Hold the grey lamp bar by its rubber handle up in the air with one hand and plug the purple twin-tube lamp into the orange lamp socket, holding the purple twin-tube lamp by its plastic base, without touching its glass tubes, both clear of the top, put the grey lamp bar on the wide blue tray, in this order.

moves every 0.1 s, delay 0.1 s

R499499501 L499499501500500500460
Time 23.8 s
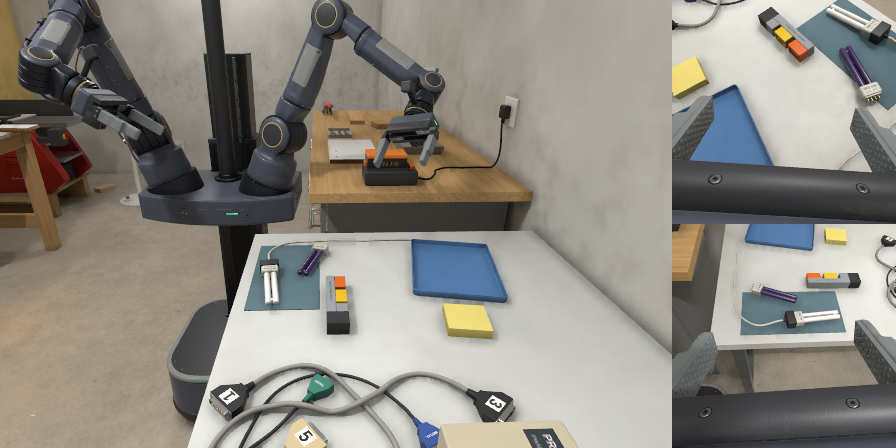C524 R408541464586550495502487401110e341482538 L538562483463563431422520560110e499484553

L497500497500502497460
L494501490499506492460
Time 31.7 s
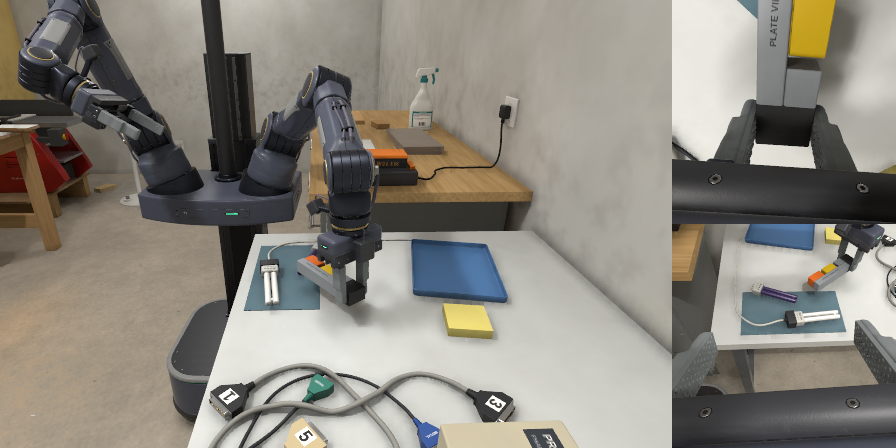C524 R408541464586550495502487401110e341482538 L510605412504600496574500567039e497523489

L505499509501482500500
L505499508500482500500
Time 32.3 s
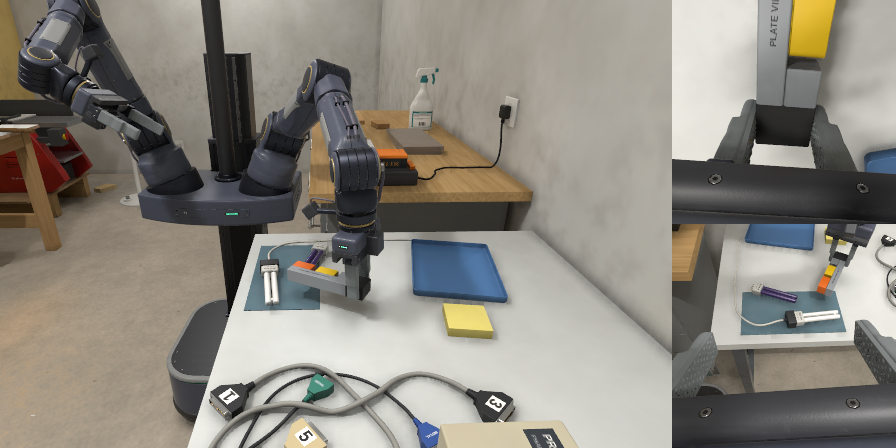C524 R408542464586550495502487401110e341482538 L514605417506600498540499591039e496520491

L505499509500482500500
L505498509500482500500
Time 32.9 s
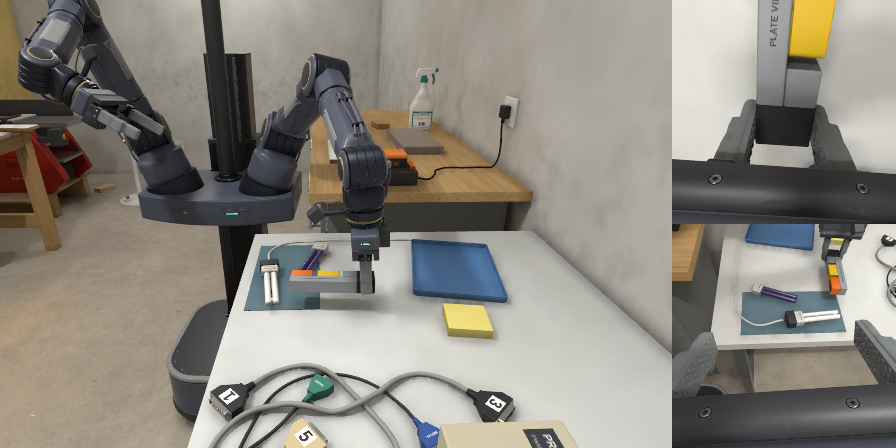C524 R408542464586550495502487401110e341482538 L517605422506600501499499600039e496517493

L504499509500482500500
L505498508500482500500
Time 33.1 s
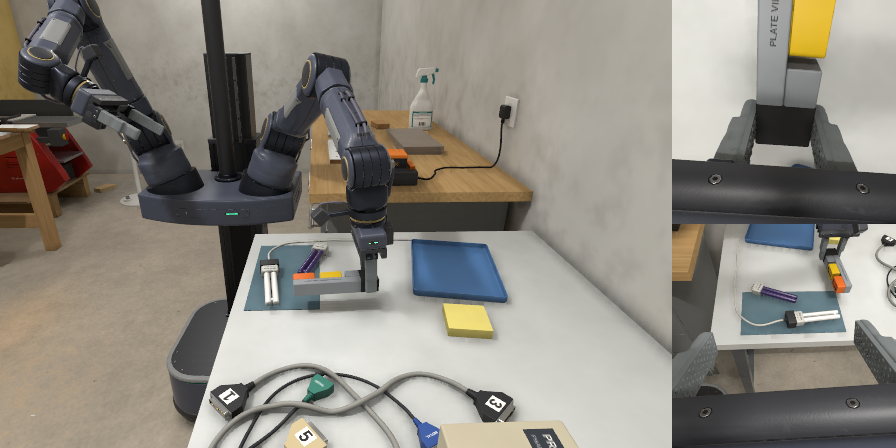C524 R408542464586550495502487401110e341482538 L519605424505600502485499599039e496516493

L505498508500481500500
L505499509500481500500
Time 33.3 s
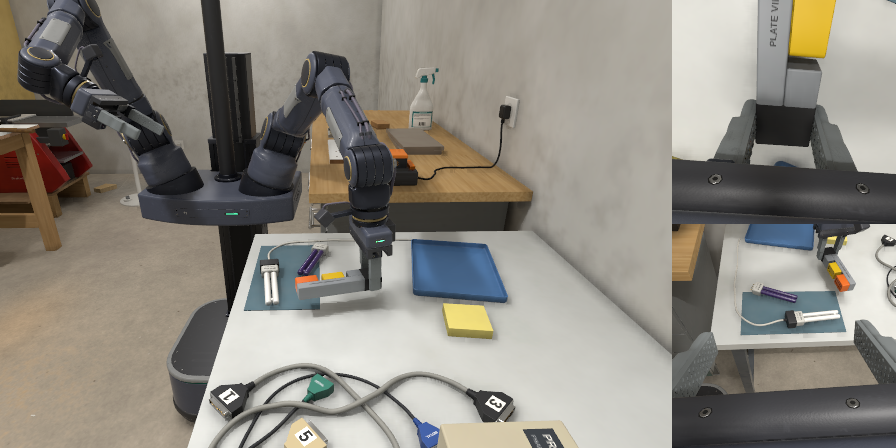C524 R408542464586550495502487401110e341482538 L520605426505600502471499596039e496515494

L505499509500481500500
L505499508500482500500
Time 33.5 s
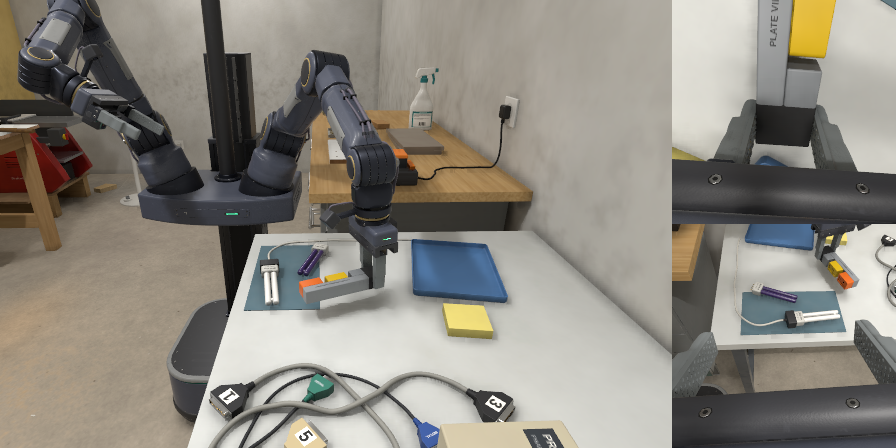C524 R408542464586550495502487401110e341482538 L521605427505600503457499590039e496515494

L505499508500482500500
L505500509500482500500e503499503
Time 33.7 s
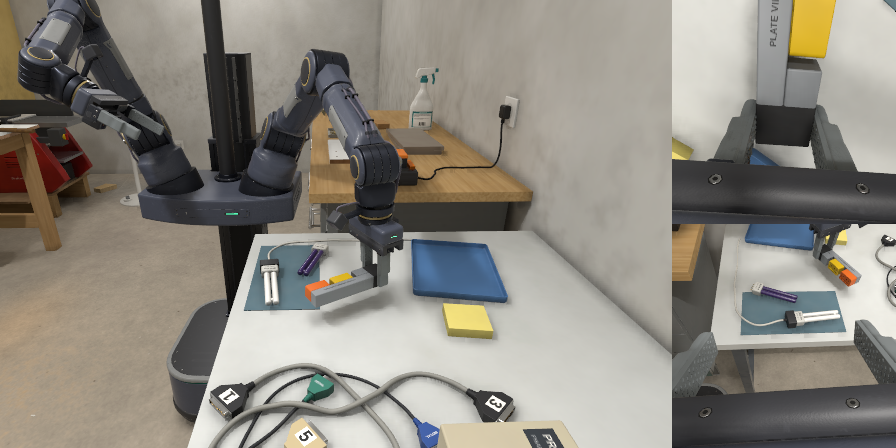C524 R408542464586550495502487401110e341482538 L522605429505600504445499583039e496514494

L504501509500482500500
L504506507500484500500
